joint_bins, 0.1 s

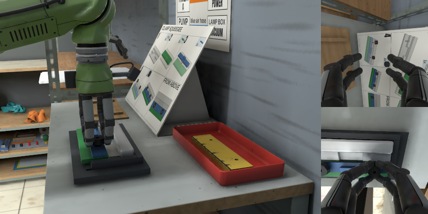R joints -5 -37 80 60 133 129 -131, 423 -166 929, 0 0 -100, 0 -100 0, 3, tips 18 -9 148, 18 10 148, -18 10 147, -18 -10 148. L joints 10 -24 44 99 154 89 -39, 559 279 1022, 69 12 -71, 72 -9 68, 55, tips 18 35 146, 18 -35 147, -18 -35 146, -18 35 147. Torso joints 796. Base. Camera 330 -816 1155, 32 91 -25, 94 -33 -2

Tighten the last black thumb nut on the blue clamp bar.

129 131 125 128 127 131 144 0 128 129 127 128 127 127 128 127 127 128 130 126 128 128 128 128 128 128 128 110 128 128 128 128 128 128 128 128 128 128 128 128 128 128 128 128
